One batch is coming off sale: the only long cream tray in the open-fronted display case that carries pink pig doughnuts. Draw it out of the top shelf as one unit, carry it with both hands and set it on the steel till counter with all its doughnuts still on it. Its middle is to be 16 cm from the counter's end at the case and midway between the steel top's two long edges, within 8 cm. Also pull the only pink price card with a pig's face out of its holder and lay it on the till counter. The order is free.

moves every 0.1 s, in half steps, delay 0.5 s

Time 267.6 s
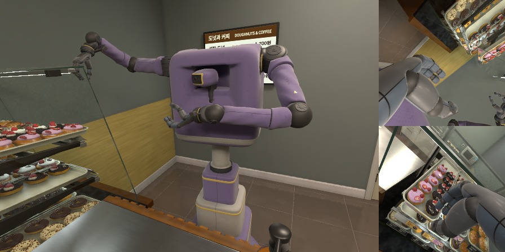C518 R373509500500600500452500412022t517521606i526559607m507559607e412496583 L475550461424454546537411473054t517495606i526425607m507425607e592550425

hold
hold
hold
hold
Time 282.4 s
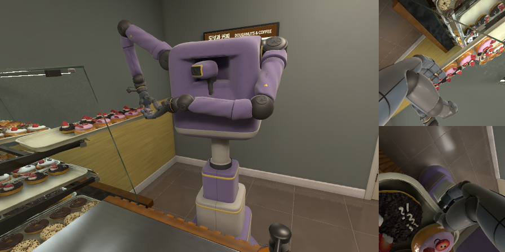C518 R426567553497557418549572549000t518535604i526551605m507551605e416451559 L446545477420458543535409476052t517494606i526426607m507426607e561545435

hold
hold
hold
L506496504
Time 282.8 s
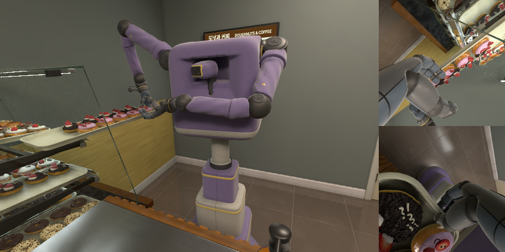C518 R427566555497557418549572549000t518536604i526551605m507551605e416451560 L445545478420458543535409477052t517494606i526426607m507426607e560544435

hold
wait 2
R489502513498504502500
R473508518498508502500
R458504525498502502500t501528484
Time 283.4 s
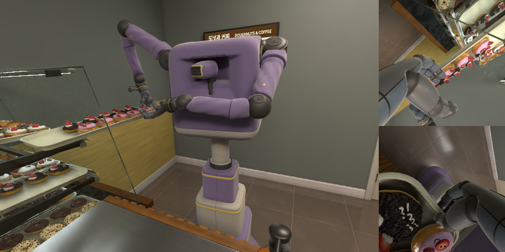C518 R427566555497557418549572549000t518535604i526551605m507551605e416451559 L445545478420458543535409477052t517494606i526426607m507426607e560544435

R448496530498492502500
R444494533498488502500
R444494531498486502500e490518499
R444494527496486504500
R446492524496484504500e485520491
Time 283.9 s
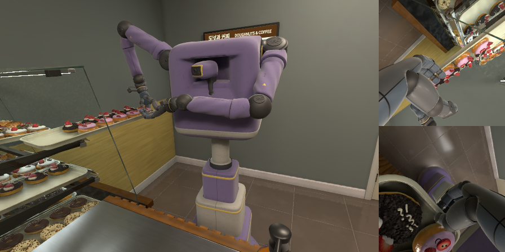C518 R423568557495558418550572548000t517536604i526551605m507551605e414453559 L446545478420458543535409477052t517494606i526426607m507426607e560544435

R455492518496486502500e480524481
R467488511496490502500e487516487
R484480505496494504500e500500494 L504498500
R498472502496494504500e506486496
